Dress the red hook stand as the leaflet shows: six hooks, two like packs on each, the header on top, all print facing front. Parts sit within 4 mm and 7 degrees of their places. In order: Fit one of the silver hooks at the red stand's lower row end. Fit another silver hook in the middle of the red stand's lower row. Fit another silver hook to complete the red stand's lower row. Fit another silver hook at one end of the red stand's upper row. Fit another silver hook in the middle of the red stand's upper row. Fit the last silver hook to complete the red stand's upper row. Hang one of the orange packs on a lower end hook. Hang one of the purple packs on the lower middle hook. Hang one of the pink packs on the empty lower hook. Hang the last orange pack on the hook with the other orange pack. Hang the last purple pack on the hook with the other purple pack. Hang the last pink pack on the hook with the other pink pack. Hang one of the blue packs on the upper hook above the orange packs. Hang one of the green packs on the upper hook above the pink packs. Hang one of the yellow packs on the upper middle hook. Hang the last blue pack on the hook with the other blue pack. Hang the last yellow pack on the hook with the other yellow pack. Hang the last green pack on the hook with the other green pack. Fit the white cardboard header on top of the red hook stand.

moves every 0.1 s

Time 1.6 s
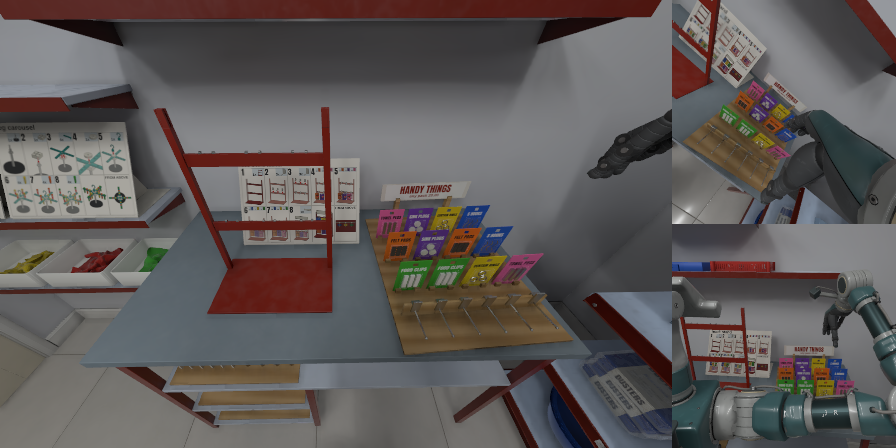C539 R597536309500600499485501599096t515488623i521606624m504606625r487607622l472604602e622536223

R499499500
Rm500498500
Ri498500500m500481499r500489501l500498501
R498500499i496500500m500456485r500458494l502476507
Ri495500500m502445462r502437467l506446496
Rm502459456r503449447l507439468
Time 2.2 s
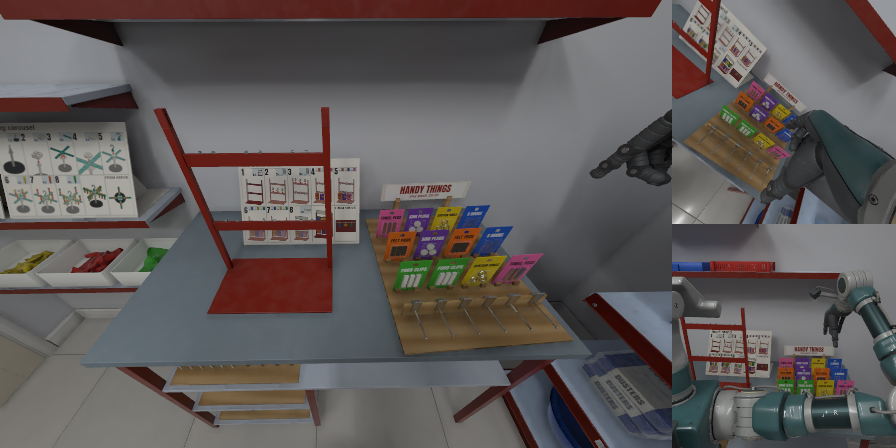C539 R597536309500600499485501599076t515488623i517605624m505553600r488551603l476563606e622536223

Ri498500500m502482469r502476456l505461455
Rl501489465
Rm500499493r500500496l500501484
Rr500500498l500501494
Rr500501496l501500497 B496503494
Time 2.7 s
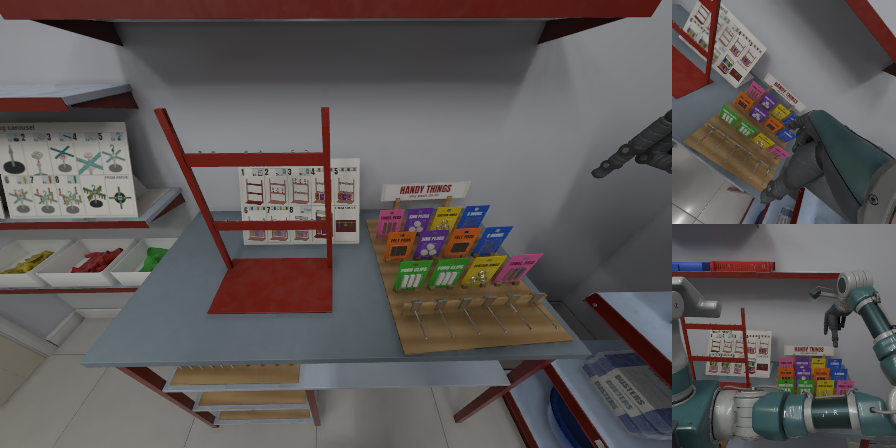C539 R597536309500600499485501599072t515488623i516605624m506544575r490539569l478539561e622536223

B488509481
Rr500500498 B481516468
Rr500500499 B480517467
B486511479
hold
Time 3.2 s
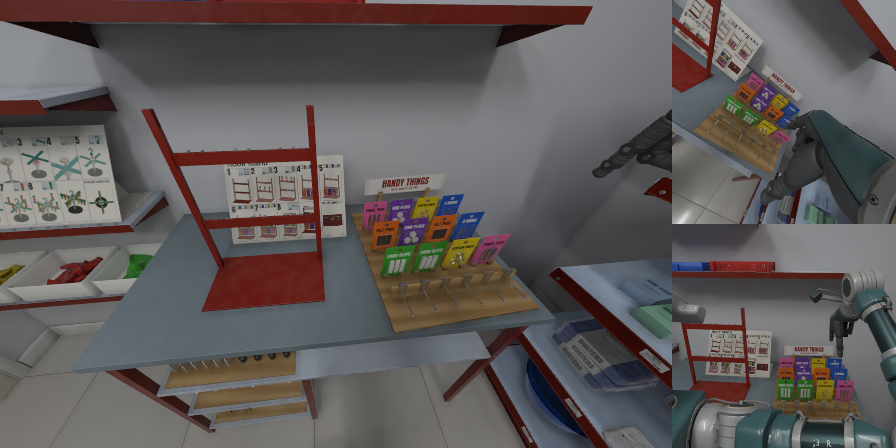C538 R597535309500600500485500599072t515488623i516605624m506543575r490540566l479539560e623536226

hold
hold
hold
hold
hold
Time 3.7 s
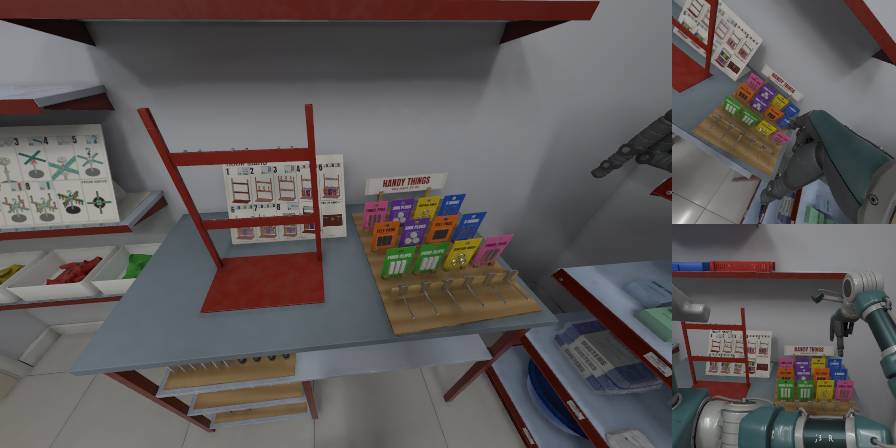C539 R597536309500600499485501599072t515488623i516605624m506543575r490540566l479539560e622536223

hold
hold
hold
hold
R495506503t500504501i500497501
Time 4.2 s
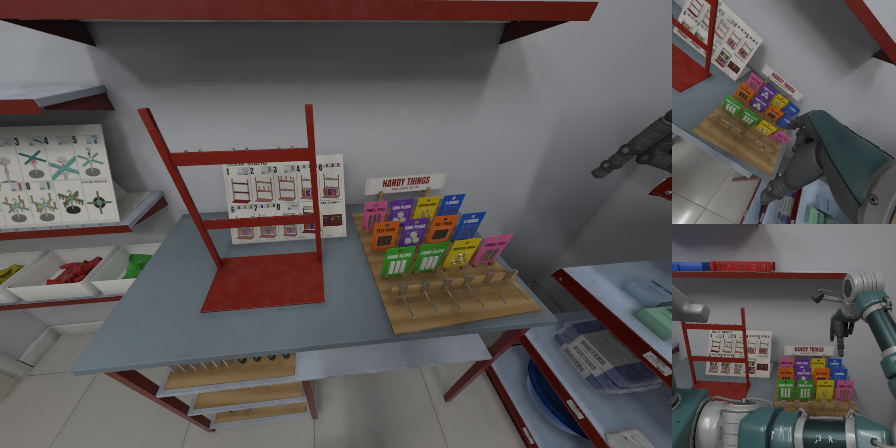C539 R597536309500600499485501599071t515488623i516605624m506543575r490540566l479539560e622536223

R492515507t500509501i500491501
R487527514t500511501i500489501
R483536520501500500500t500513500i500488500
R480542523502500500500t500512500i500487500
R479544523503500500500t500513500i500487500
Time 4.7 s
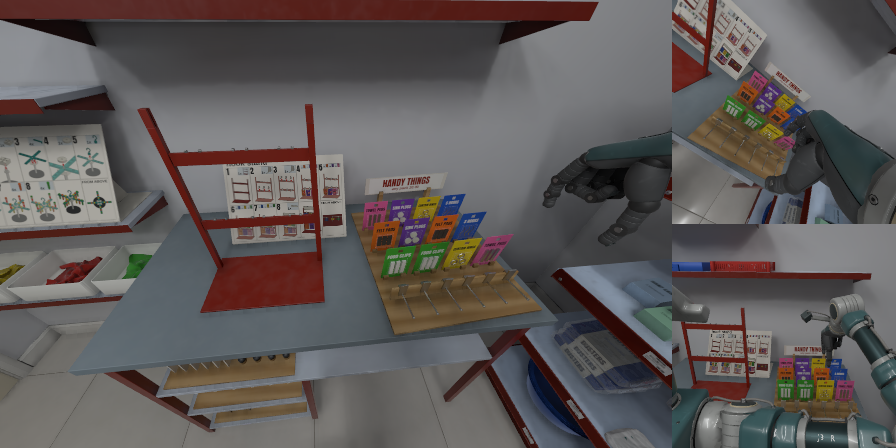C539 R589553318500600501485499599044t515506624i516587625m506543575r490540566l479539560e624540225

R479545522505500501500t500514500i500487500
R480545522506501501500t500513500i500488500
R480544522507501501500t500510500i500488500
R479545522507500501500t500509500i500490500
R480545522507500500500t500507500i500496500
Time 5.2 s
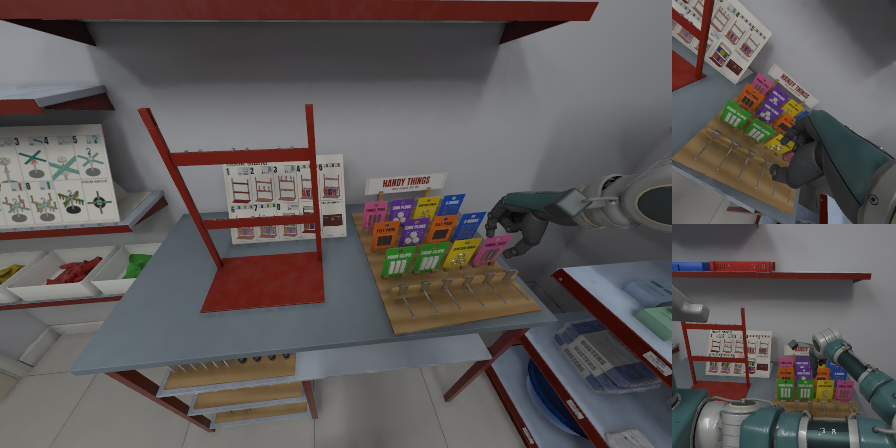C539 R579577330498599511485489598018t515523624i516569625m506543575r490540566l479539560e625542229

R480546522506500500500t500502500i499497500
R480545523506500501500t500499500i499500500
R480546522506501501500t500505499i500493499m500500499r500500499l500500499
R481546521504501500500t500502500i500499500m500501500r500501500
R482547520503500500500t500505499i500495499m500500499r500500499
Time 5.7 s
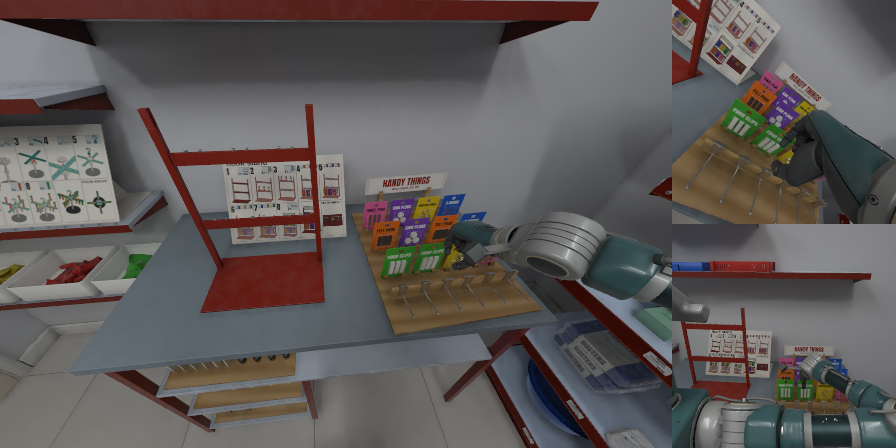C539 R569601342497598519486481597013t515527624i515566625m506544574r490540566l479539559e627549242

R485546518t500499500i500502500m500500501r500500501
R488542513
R493531506
R497520501
R499509499
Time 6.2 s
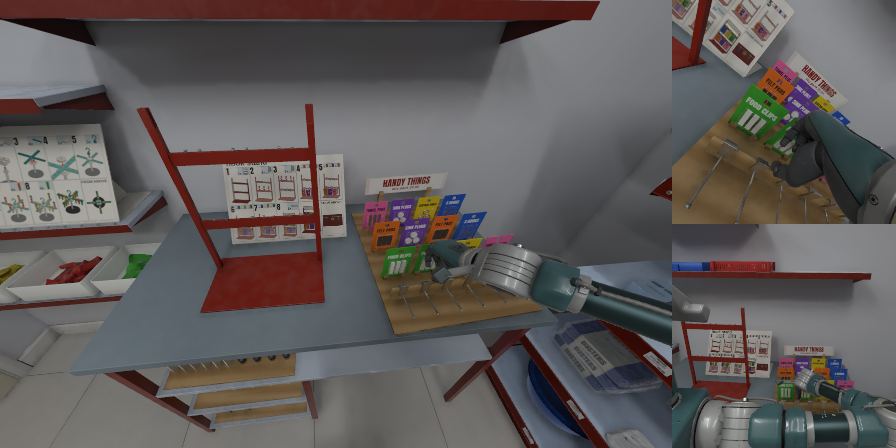C539 R565618346496598520486479597014t515526624i516567625m506543575r490540567l479539559e626558253

hold
R500500499
hold
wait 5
R498498498
hold
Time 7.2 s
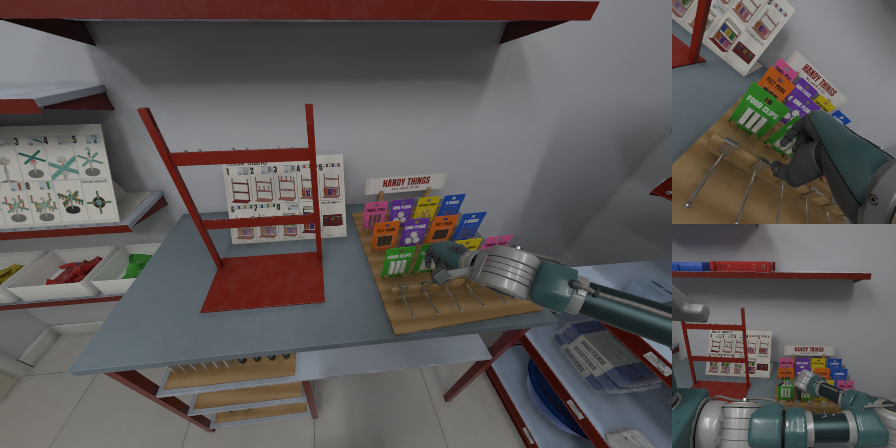C539 R565618346496598520486479597014t515526624i516567625m506543575r490540567l479539559e626558253

hold
hold
R496506496
R494512494501499500500
R493518494502498500500
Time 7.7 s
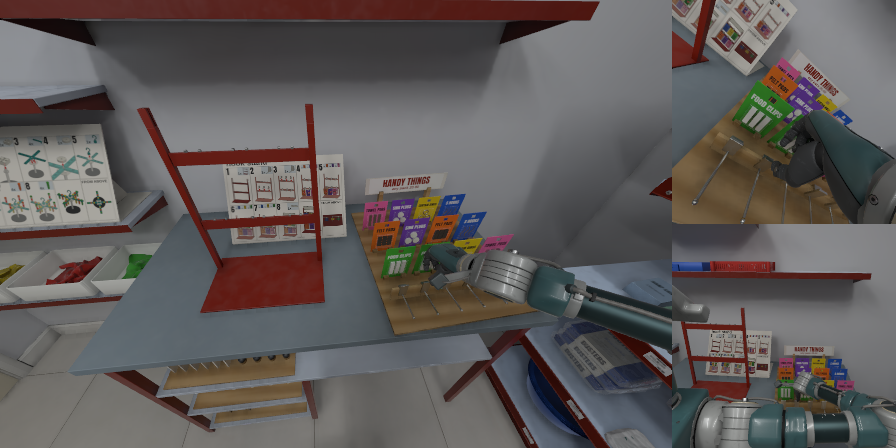C539 R564620345496598521485479597014t515526624i516567625m506543575r490540567l479539559e626559253

R495520495
R497519496
R498515498
R499509499
hold
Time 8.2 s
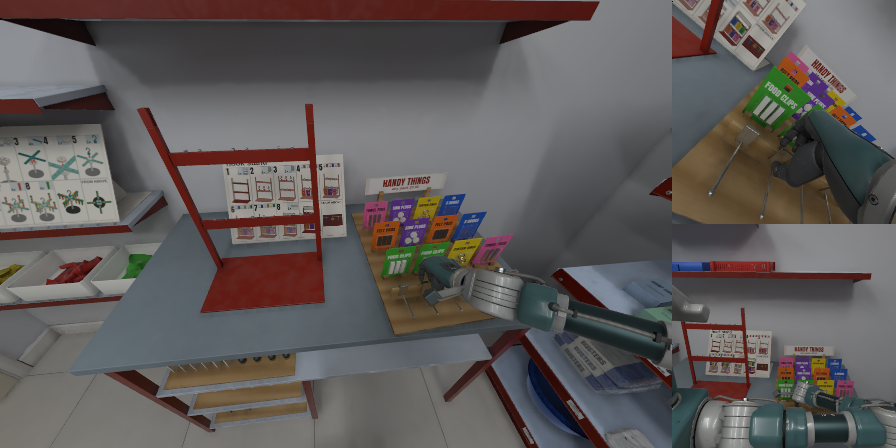C539 R562629344496597522484477596014t515526624i516567625m506543575r490540567l479539559e626561255

hold
hold
Rt500504500i500497500
hold
hold
Rt500503500i500497500
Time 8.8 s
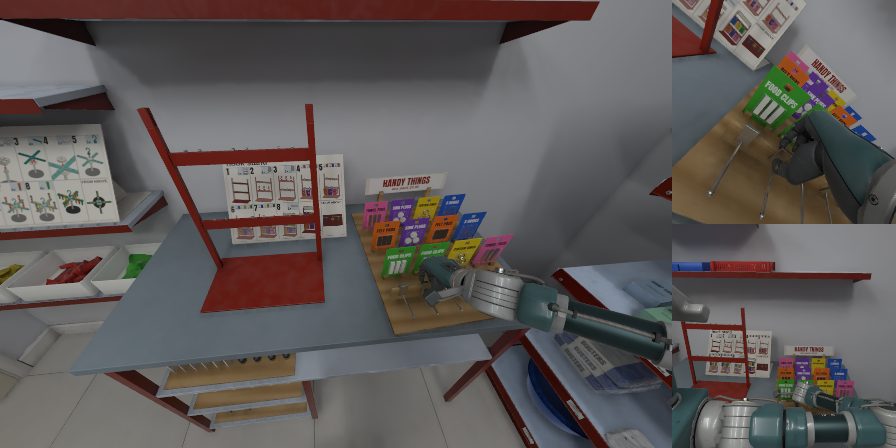C539 R562629344496597522484478596009t515530624i516564625m506543575r490540567l479539559e626561255

Rt500503500i500497500
Ri500497500
Rt500503500i500497500
Rt500503500i500496500
hold
Rt500501500i500498500m500500499r500500499
Rt500505498i500494498m500500498r500501498l500500499
Rt501509497i502490496m500500497r500500497l501500497
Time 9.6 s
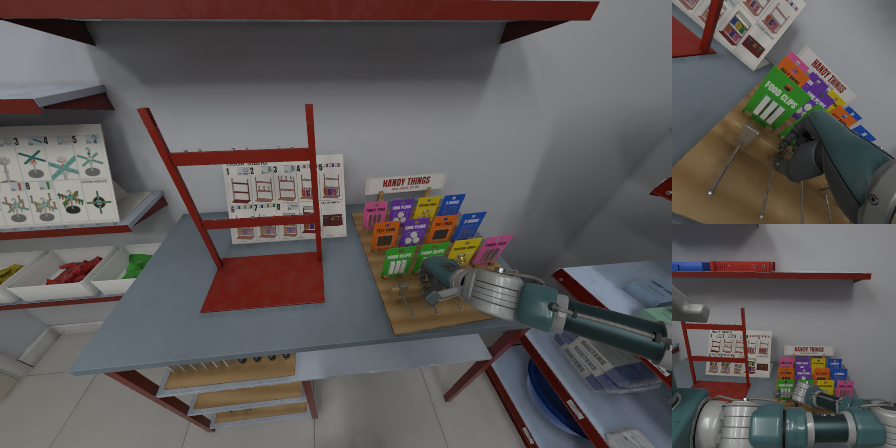C539 R563629344496597522484477596003t515534624i516560625m506543573r490540565l479539559e626561255

R499497499t501510497m500500497r500500497
R499491498t501511497i502490497m500500497r500500497l501501497
R499485498m500500497r500500497
R499480499t500510497m500500497r500500497l500500498
R499480499t500509497i501489496m500500497r500500497l500500498
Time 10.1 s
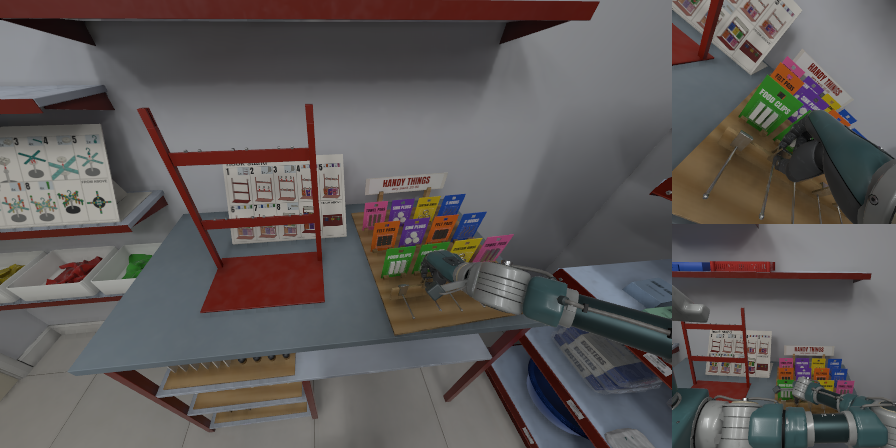C539 R563623344496597522484477596002t515535624i516560625m506544569r490540561l479540555e626559253

R498481499
R499486499m500500497r500501497l500501498
hold
hold
Rt501511497i501491497m500500497r500501498l500501499
hold
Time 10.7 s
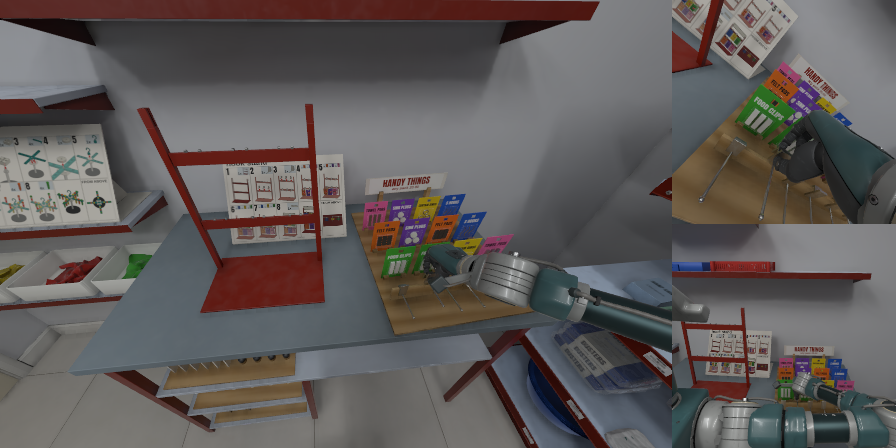C539 R563619344496597522484478596002t515534624i516559625m506544564r490541557l478541552e626557252

hold
R492495499m500501499r499502499l500501499
R483490498
R469483498
R458478498
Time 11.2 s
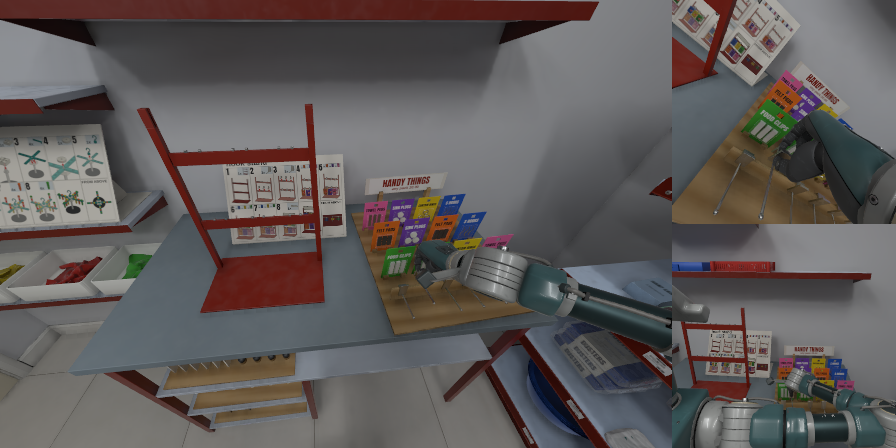C539 R554614344496597522484477596003t515534624i516559625m506545563r490543556l478542551e625561256

R451478499
R448480500e480531547
R446483501499501499500e472531555
R446484503e463527558
R446486504499501499500e458523556
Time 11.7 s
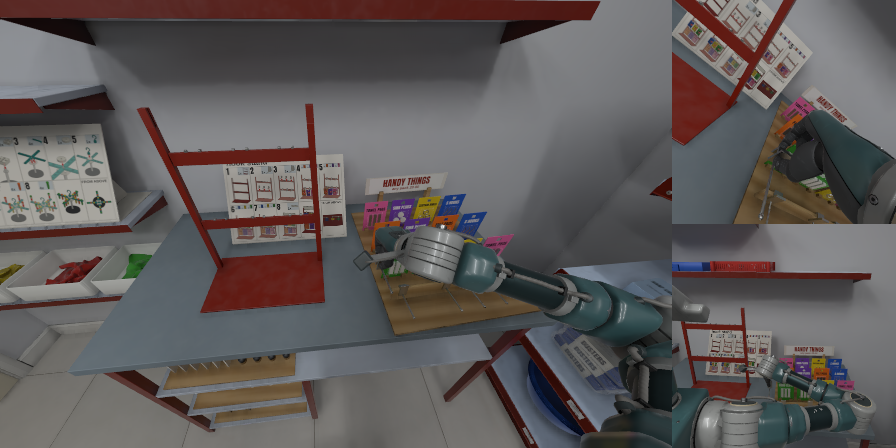C539 R527604345497598521485478596003t515534624i516559625m506545563r490543556l478542551e613577282

R446487505499502500500e452518553
R446487506498502500500e447512550
R446488506498502499500e445506545
R446488507498502499500e443501540
R445488507499502499500e443499534
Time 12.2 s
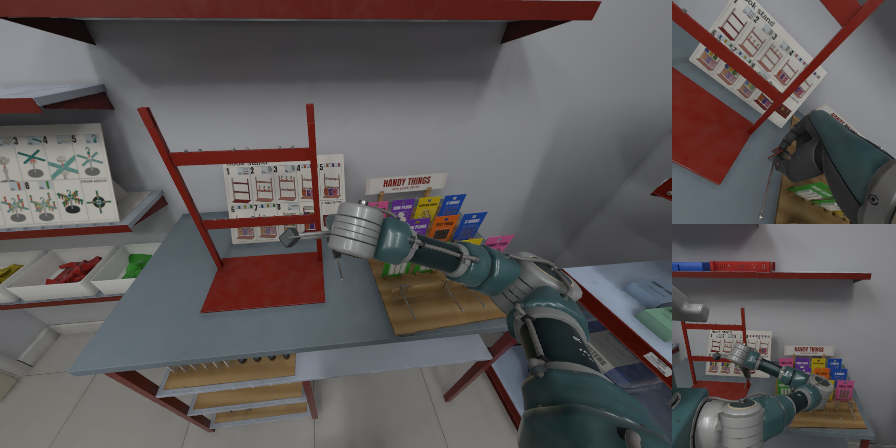C539 R500598349498598518488482598003t515534624i516559625m506545563r490543556l478542551e585582308

R446487507499502499500e442494529
R446487506499503499500
R446488506498503500500
R446488507498502500500
R447487507499502500500e447483510
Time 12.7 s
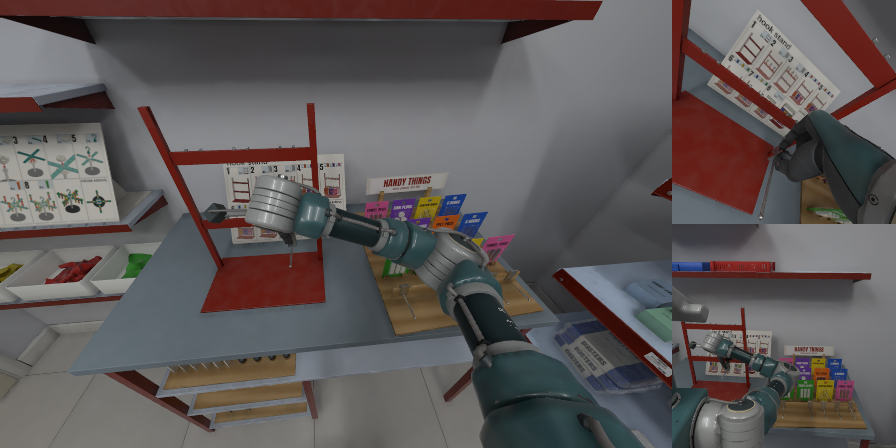C539 R472591353501599514493486599003t515534624i516559625m506545563r490543556l478542551e555578320

R447487507e452470508
R446487506499501500500t502512497i501492498e457458506
R447487507499501500500e456455501
R447486508e452467496
R447487510500501501500t502510497i502490497
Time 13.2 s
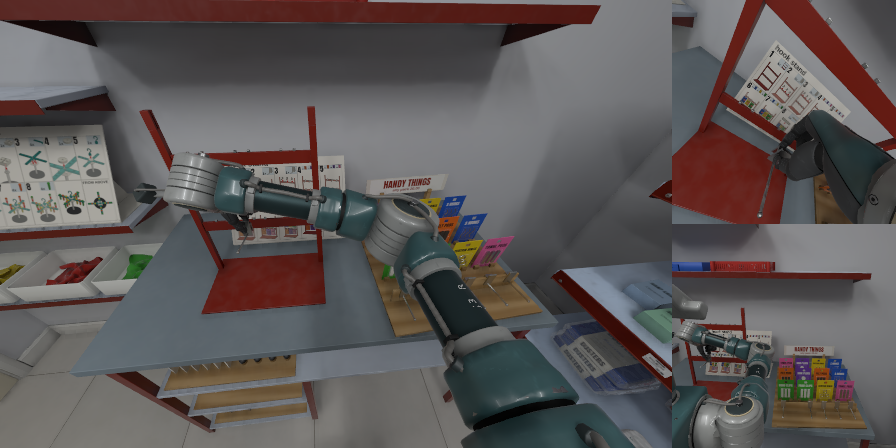C539 R445586357502599513495487599002t516535624i515560626m506545563r490543556l478542551e530561322

R447491512
R451490517e453461483
R465494521e466461484
R482496526e477479487
R493502523
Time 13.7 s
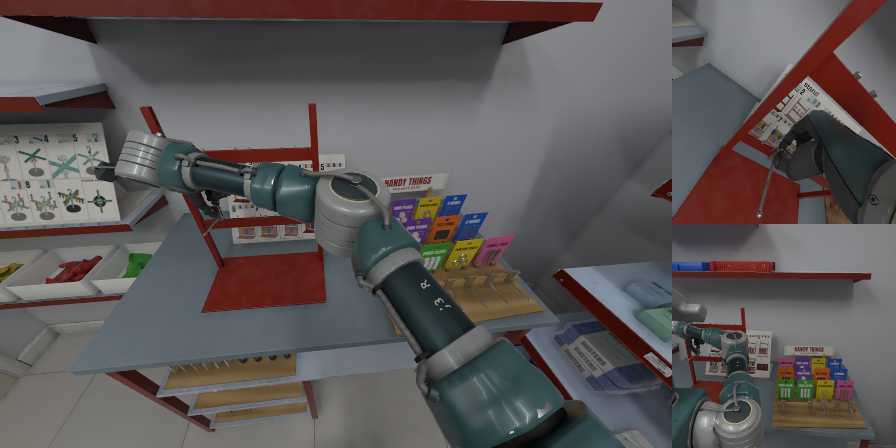C539 R426583368502599512495488599002t516535624i516560626m506545563r490543556l478542551e509547314

R499502519
R501502510
hold
hold
hold
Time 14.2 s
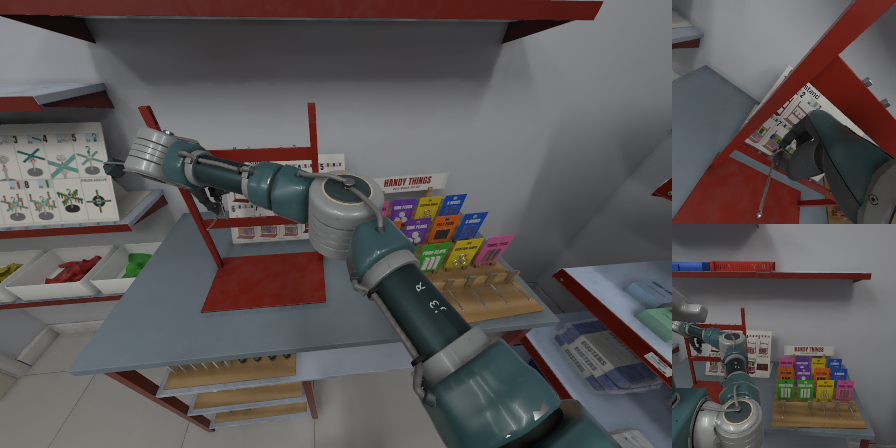C539 R426583371502599513495488599002t516535624i516560626m506545563r490543556l478542551e506547313

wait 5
R501499498
Rt500509496i501489496
hold
hold
hold
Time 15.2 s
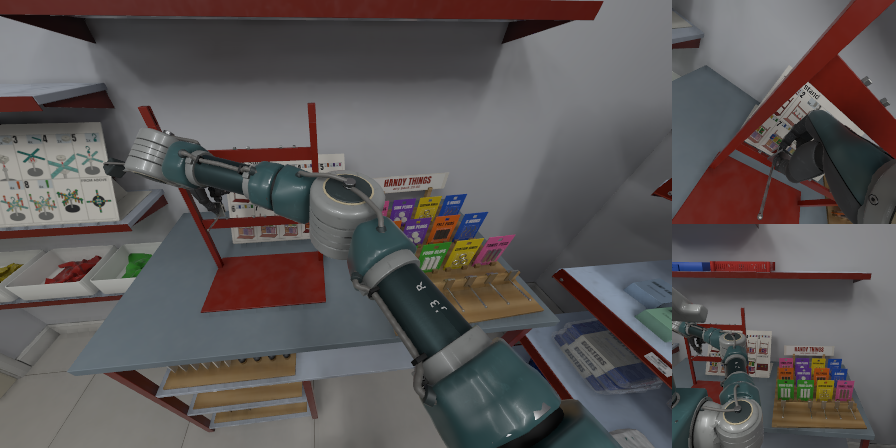C539 R426583371502599513495488599003t515534624i516559625m506545563r490543556l478542551e507547313

R501500499
R500502499501499500500
R498504499501498500500
R498505500501498500500
R498505500501498500500
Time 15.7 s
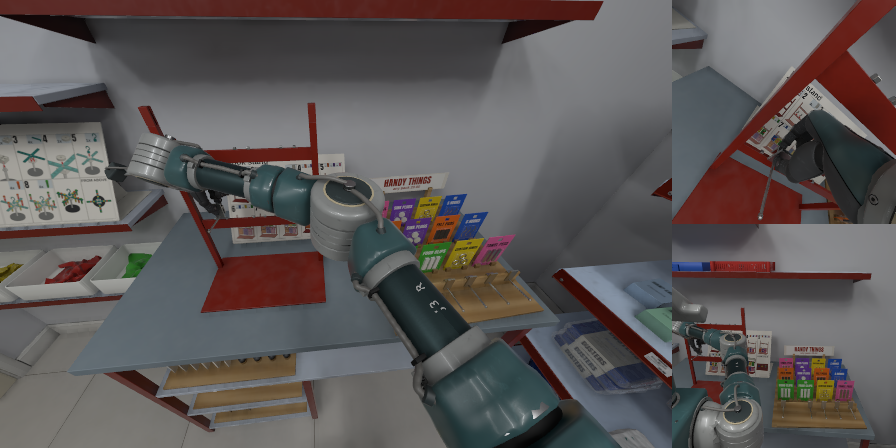C539 R425585371501599514493486599003t515534624i516559625m506545563r490543556l478542551e507548313

R498505500501497500500
R498505499501497500500
R498505499
R499505500500499500500
R499504500
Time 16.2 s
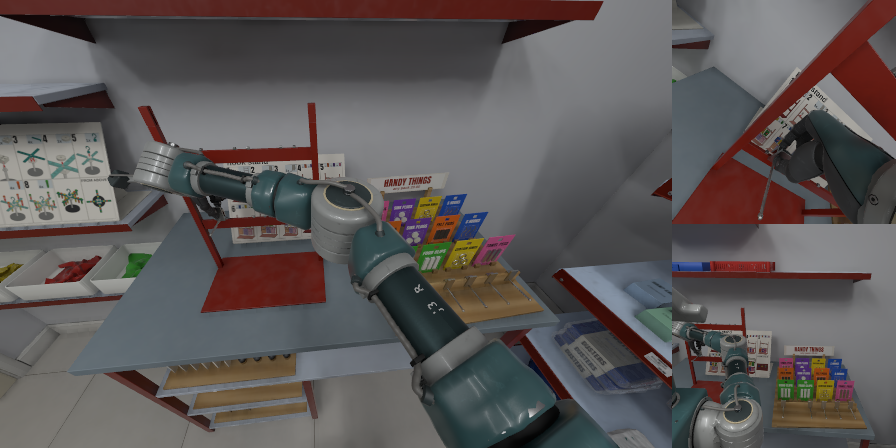C539 R424588372501599514489486598003t515534624i516559625m506545563r490543556l478542551e507550314

R500503501
R500503501
R501504500
R501505499
R501506499
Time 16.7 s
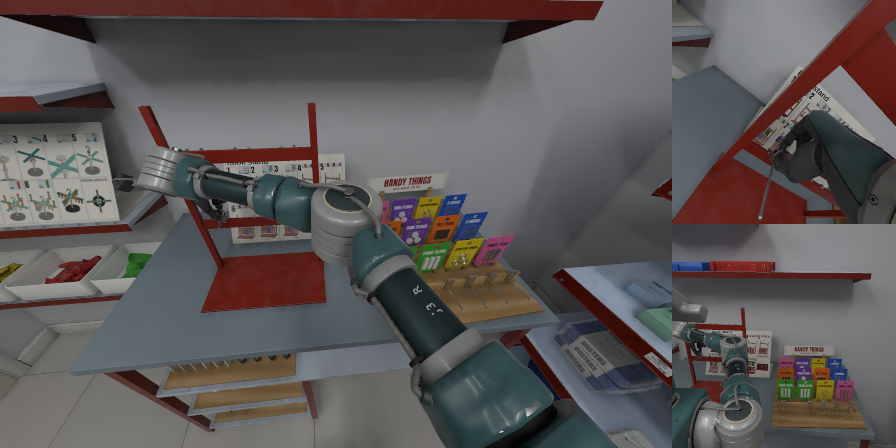C539 R424590373501599515489486598003t515534624i516559625m506545563r490543556l478542551e507551314

R500506498
R500505498
R501505498
R501505498
R501505499
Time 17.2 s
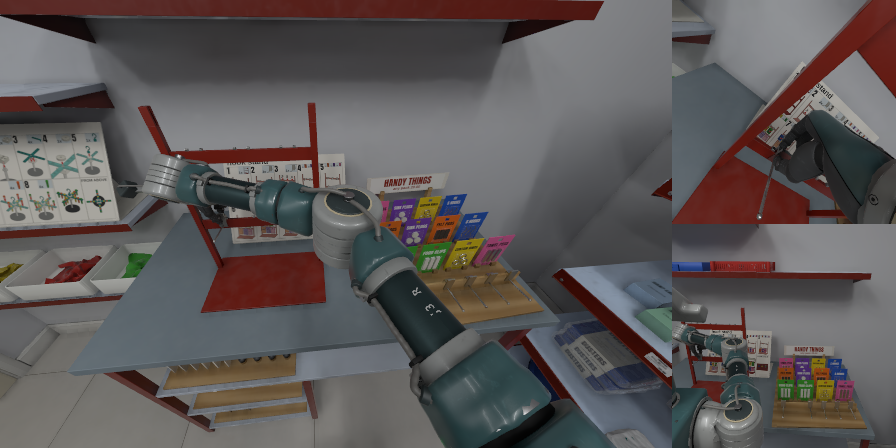C539 R424593372501599515489486598003t515534624i516559625m506545563r490543556l478542551e507553314

R500505499
R500504498
R500503498
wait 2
Rt501509498i501493498
Rt500503499i500497499
Rt500499500i500501500
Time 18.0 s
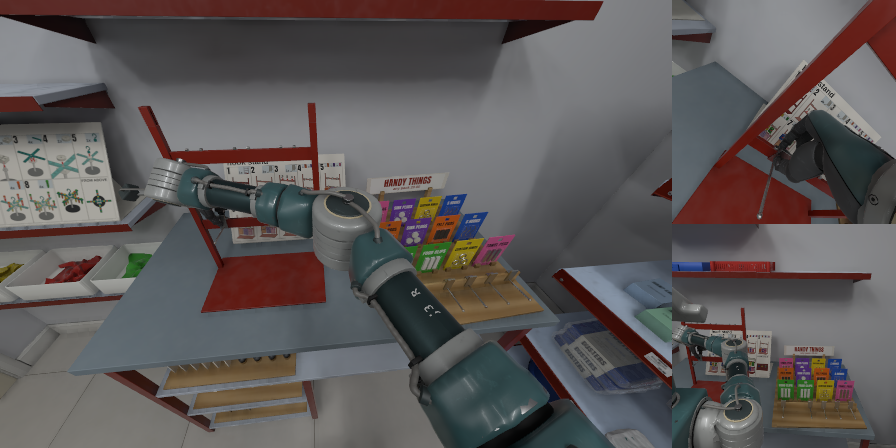C539 R424595372501599515489486598003t515534624i516560625m506545563r490543556l478542551e507554314

Ri500501500
Rt500498500i500501500
Rt500497500i500502500
Rt500496500i500504500
hold
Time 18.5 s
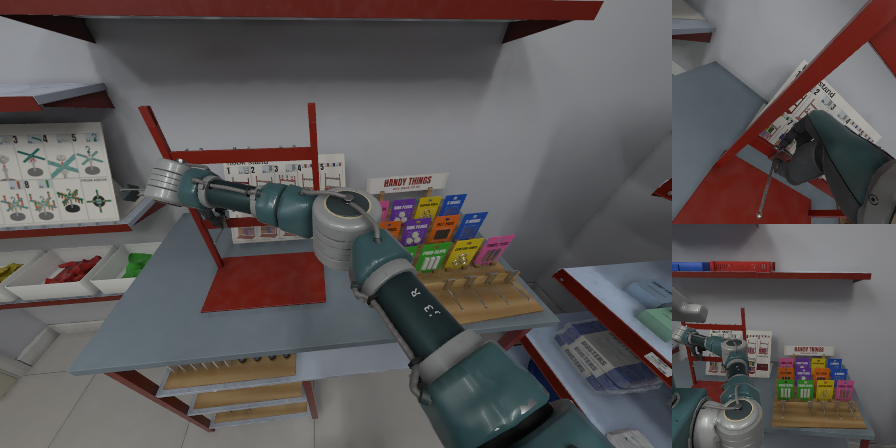C539 R424595372501599514489486598009t515530624i516564625m506545563r490543556l478542551e507554314

Rt500497500i499503500m500499505r500498504l501498503
Ri499502500m500499504r500499504l501497505
R500498499i500502500m500499508r500498507l501497505
R500492499t500499501i500501500m500500505r500500504l500499505
R500485497t500499501m500500503r500500503
